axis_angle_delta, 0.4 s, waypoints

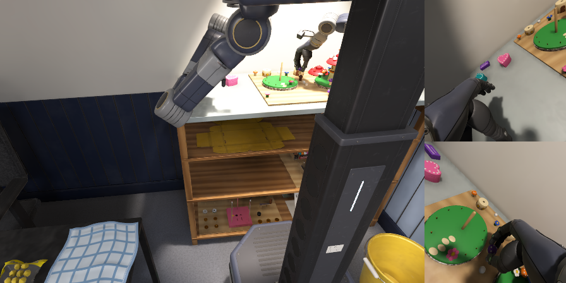R 558 -171 947, 0 -1 -100, 99 15 0, 17, tips 15 30 124, 24 61 125, 7 62 125, -10 43 56, -22 42 51. L 407 234 975, 0 0 -100, -100 0 0, 96, tips 15 12 123, 21 -106 124, 4 -106 125, -13 -107 122, -28 -104 102. Base. Camera -532 367 1303, 83 -8 -55, -11 -99 -3

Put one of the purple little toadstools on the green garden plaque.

right position: -3.2 3.7 -1.1; rotation: 0.50 0.75 -0.42 0.4; gripper: 0.2; thumb: 0.1 1.4 -0.4; index: -0.1 -0.7 -0.2; middle: 0.0 -0.7 -0.3; ring: 0.0 0.0 0.0; little: 0.0 0.0 0.0
left position: 0.0 0.0 0.0; rotation: 0.22 -0.97 -0.07 0.1
base: 0.0 0.0 0.0
